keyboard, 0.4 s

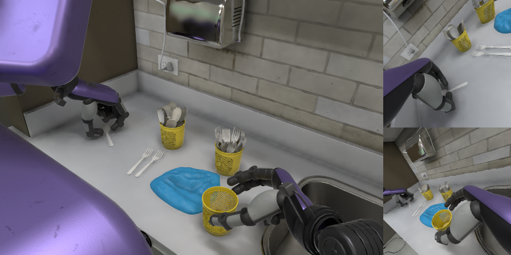R 107 578 578, -74 57 36, 44 0 90, 109, tips 27 15 218, 41 149 219, 11 150 219, -17 71 115, -37 68 104. L -311 662 1023, 0 100 9, -83 5 -56, 12, tips 29 -54 196, 30 -109 198, 11 -76 130, -17 -71 115, -38 -69 104. Camera 1537, 1 53 85, 100 -2 0

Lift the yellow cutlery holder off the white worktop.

R> a15 f33 w7 x7 thumb 0 3 0 index 0 -2 0 middle 0 -2 0 ring 0 0 -1 little -1 0 0 L> d1 f15 x9 thumb 0 -6 0 index 0 8 0
